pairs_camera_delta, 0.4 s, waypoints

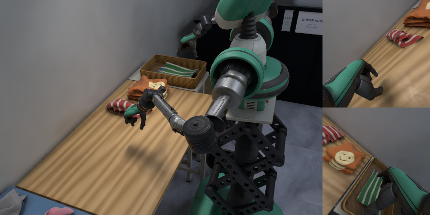R 147 -309 1887, 2 83 55, -93 -18 31, 69, tips 15 -11 123, 15 101 125, 6 44 75, -10 39 71, -21 38 62. L -108 80 1445, 3 84 55, 84 28 -47, 19, tips 15 -23 124, 15 -70 126, 7 -43 74, -10 -40 66, -22 -39 60. Base. Camera 978, -3 -84 -55

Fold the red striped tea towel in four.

R: position x=-7 y=+7 z=-9 rotation rx=-0.1 ry=-2.4 rz=-1.6 grip=-17 thumb thumb_x=+1 thumb_y=+15 thumb_z=+1 index index_x=+0 index_y=-10 index_z=+0 middle middle_x=+0 middle_y=+0 middle_z=-1 ring ring_x=+0 ring_y=+1 ring_z=-4 little little_x=+0 little_y=+1 little_z=-2 | L: position x=+0 y=+0 z=+0 grip=-1 thumb thumb_x=+0 thumb_y=+0 thumb_z=+0 index index_x=+0 index_y=+1 index_z=+0 middle middle_x=+0 middle_y=-1 middle_z=-1 ring ring_x=+0 ring_y=+0 ring_z=+0 little little_x=+0 little_y=+0 little_z=+0 | base forward=+0 left=+0 turn_left=+0.0
